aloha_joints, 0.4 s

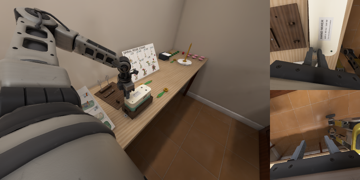R joints 103 56 -76 125 -70 106 -17, 328 -201 345, 0 0 -100, -100 0 0, 60. L joints -33 111 8 119 -87 59 -155, 338 372 149, 0 0 -100, -19 -98 0, 16. Torso joints 471. Base. Head 45 42. Camera 99 59 550, 52 53 -67, 71 -71 0
[-0.568, 1.931, 0.141, 2.082, -1.512, 1.031, -2.709, 0.14, 1.794, 0.975, -1.327, 2.174, -1.213, 1.844, -0.304, 0.55, 0.471, 0.000, 0.000, 0.000, 0.786, 0.735]

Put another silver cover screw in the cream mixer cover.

[-0.335, 1.880, 0.048, 2.100, -1.456, 1.166, -2.681, 0.14, 1.794, 0.973, -1.327, 2.173, -1.214, 1.844, -0.304, 0.55, 0.470, 0.000, 0.000, 0.000, 0.784, 0.735]
